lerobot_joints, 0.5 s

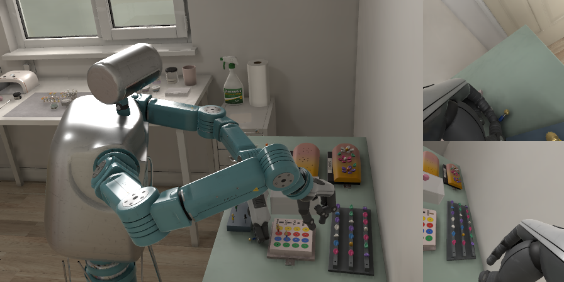R joints -32 108 65 74 116 -72 -28, 576 -481 217, 5 3 -100, 89 46 6, 5, tips 15 33 124, 15 61 125, 7 44 74. L joints 98 -16 -90 62 87 -52 -9, 481 -242 -3, 0 0 -100, -9 100 0, 0, tips 18 -39 106, 19 -52 107, 6 -43 69. Torso joints 150. Base. Camera 325 -1342 879, 4 89 -45, 99 -9 -9
{"right_j1.pos": -31.6, "right_j2.pos": 107.9, "right_j3.pos": 65.2, "right_j4.pos": 73.7, "right_j5.pos": 115.7, "right_j6.pos": -72.0, "right_j7.pos": -27.5, "right_grip.pos": 5, "right_thumb_x.pos": 15.2, "right_thumb_y.pos": 32.6, "right_thumb_z.pos": 124.0, "right_index_x.pos": 15.5, "right_index_y.pos": 60.8, "right_index_z.pos": 125.2, "right_middle_x.pos": 6.7, "right_middle_y.pos": 43.6, "right_middle_z.pos": 74.4, "left_j1.pos": 98.0, "left_j2.pos": -16.2, "left_j3.pos": -89.9, "left_j4.pos": 61.5, "left_j5.pos": 87.0, "left_j6.pos": -51.7, "left_j7.pos": -9.1, "left_grip.pos": 0, "left_thumb_x.pos": 17.8, "left_thumb_y.pos": -39.2, "left_thumb_z.pos": 106.2, "left_index_x.pos": 19.2, "left_index_y.pos": -51.5, "left_index_z.pos": 107.4, "left_middle_x.pos": 6.3, "left_middle_y.pos": -43.4, "left_middle_z.pos": 68.6, "t1.pos": 150.1, "forward.pos": 0.0, "left.pos": 0.0, "turn_left.pos": 0.0}

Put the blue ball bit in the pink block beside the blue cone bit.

{"right_j1.pos": -31.6, "right_j2.pos": 107.9, "right_j3.pos": 65.2, "right_j4.pos": 73.6, "right_j5.pos": 115.7, "right_j6.pos": -72.0, "right_j7.pos": -27.5, "right_grip.pos": 5, "right_thumb_x.pos": 15.2, "right_thumb_y.pos": 32.3, "right_thumb_z.pos": 124.0, "right_index_x.pos": 15.3, "right_index_y.pos": 60.9, "right_index_z.pos": 125.2, "right_middle_x.pos": 6.6, "right_middle_y.pos": 43.6, "right_middle_z.pos": 74.5, "left_j1.pos": 99.8, "left_j2.pos": -15.9, "left_j3.pos": -88.3, "left_j4.pos": 62.5, "left_j5.pos": 87.6, "left_j6.pos": -53.5, "left_j7.pos": -8.3, "left_grip.pos": 0, "left_thumb_x.pos": 18.5, "left_thumb_y.pos": -41.6, "left_thumb_z.pos": 104.8, "left_index_x.pos": 20.0, "left_index_y.pos": -49.5, "left_index_z.pos": 105.9, "left_middle_x.pos": 6.4, "left_middle_y.pos": -44.4, "left_middle_z.pos": 64.2, "t1.pos": 150.1, "forward.pos": 0.0, "left.pos": 0.2, "turn_left.pos": 0.0}
